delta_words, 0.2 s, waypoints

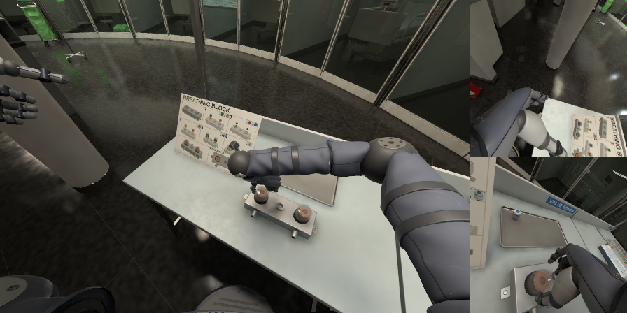R 107 546 353, -1 100 0, 93 0 36, 42, tips 15 8 124, 15 86 126, 7 43 74, -10 41 66, -22 39 60. L -364 153 311, 35 65 67, 90 -43 -6, 96, tips 15 12 123, 21 -106 124, 4 -106 125, -13 -107 122, -28 -104 102. Base. Camera 661, 0 73 68, 100 0 0

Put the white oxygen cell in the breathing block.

R right 12 up 15 away 22 ccw 8 open 1t500500500i500500500m500500500r500500501l501500500 L right 0 B500500500
